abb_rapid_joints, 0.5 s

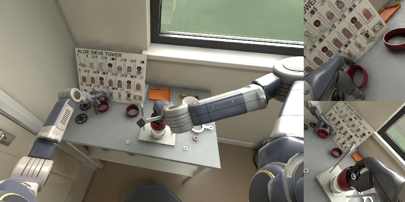R joints 32 89 -112 122 34 -73 99, 417 -66 163, 6 2 -100, 99 13 6, 15, tips 15 33 124, 24 63 125, 6 63 125, -10 43 56, -22 42 51. L joints 41 43 -56 62 49 -55 -24, 613 249 31, 0 0 -100, -91 42 0, 92, tips 15 7 124, 24 -100 125, 6 -100 125, -10 -40 66, -21 -39 60. Torso joints 609. Base. Head -5 52. Camera 109 -7 683, 62 -6 -79, -9 -100 0
T_ROB_R: MoveAbsJ [32.0,88.8,-112.0,122.4,34.3,-73.2,98.7], vmax, fine, tool0;
T_ROB_R: g_MoveTo 14.6;
T_ROB_R: Set_thumb [15.0,33.1,124.2];
T_ROB_R: Set_index [23.7,62.9,125.0];
T_ROB_R: Set_middle [5.7,62.6,124.8];
T_ROB_R: Set_ring [-10.1,43.2,55.6];
T_ROB_R: Set_little [-22.1,41.6,50.7];
T_ROB_L: MoveAbsJ [41.4,43.2,-55.9,62.3,48.7,-55.3,-23.7], vmax, fine, tool0;
T_ROB_L: g_MoveTo 92.0;
T_ROB_L: Set_thumb [14.8,6.8,124.5];
T_ROB_L: Set_index [23.6,-100.4,125.3];
T_ROB_L: Set_middle [6.2,-100.0,125.1];
T_ROB_L: Set_ring [-9.8,-39.9,66.0];
T_ROB_L: Set_little [-21.5,-38.9,59.7];
Set_torso [608.7];
Set_base [0.0,0.0,0.0];
Set_head [-5.1,51.6];

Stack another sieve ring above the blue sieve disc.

T_ROB_R: MoveAbsJ [31.7,88.5,-112.4,122.4,33.4,-73.5,99.1], vmax, fine, tool0;
T_ROB_R: g_MoveTo 0.1;
T_ROB_R: Set_thumb [15.2,37.1,122.9];
T_ROB_R: Set_index [22.8,61.1,124.9];
T_ROB_R: Set_middle [5.8,60.6,123.2];
T_ROB_R: Set_ring [-10.4,42.6,55.7];
T_ROB_R: Set_little [-21.8,41.6,50.4];
T_ROB_L: MoveAbsJ [41.4,43.1,-55.9,62.1,48.8,-55.2,-23.9], vmax, fine, tool0;
T_ROB_L: g_MoveTo 86.5;
T_ROB_L: Set_thumb [14.8,1.8,124.5];
T_ROB_L: Set_index [23.6,-95.4,125.3];
T_ROB_L: Set_middle [6.2,-95.0,125.1];
T_ROB_L: Set_ring [-9.9,-39.8,66.0];
T_ROB_L: Set_little [-21.3,-38.9,59.7];
Set_base [-0.1,0.0,0.0];
